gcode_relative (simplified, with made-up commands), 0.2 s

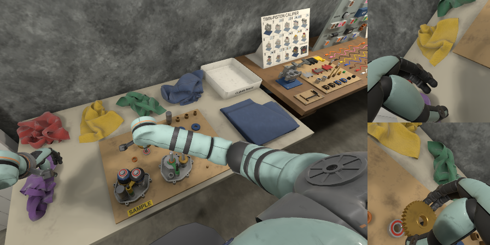R 514 -112 101, 0 0 -100, 98 -19 0, 48, tips 13 8 105, 20 69 106, 5 70 105. L 508 178 160, 0 0 -100, -96 28 0, 30, tips 13 -18 105, 20 -60 106, 6 -60 105. Base. Camera 78 -39 688, 57 -33 -75, -49 -87 2

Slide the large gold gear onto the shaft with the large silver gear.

T1 G91 G1 X-23.3 Y-22.5 Z15.8 A0.0 B0.5 C-7.4 S33.9
T2 G91 G1 X0.0 Y0.0 Z0.0 A0.0 B0.0 C0.0 S29.7
